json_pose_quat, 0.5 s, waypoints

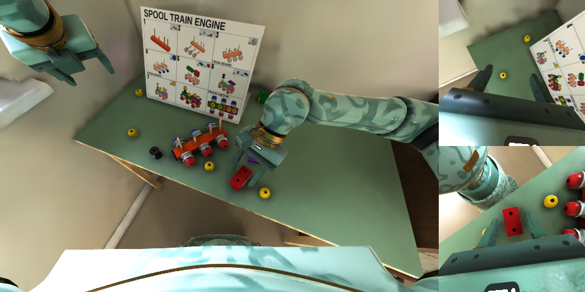R 351 -66 63, -36 34 -87, 69 73 0, 55. L 543 305 235, 44 25 -86, 51 -86 1, 78. Base. Camera 212 -1 447, 51 -1 -86, -1 -100 0
{"right": {"position": [0.351, -0.066, 0.063], "rotation": [0.239, -0.357, -0.898, -0.095], "gripper": 0.055}, "left": {"position": [0.543, 0.305, 0.235], "rotation": [0.065, -0.930, -0.258, -0.252], "gripper": 0.078}, "base": [0.000, 0.000, 0.000]}

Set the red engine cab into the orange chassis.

{"right": {"position": [0.351, -0.067, 0.037], "rotation": [0.239, -0.358, -0.898, -0.095]}, "left": {"rotation": [0.065, -0.931, -0.258, -0.251]}}
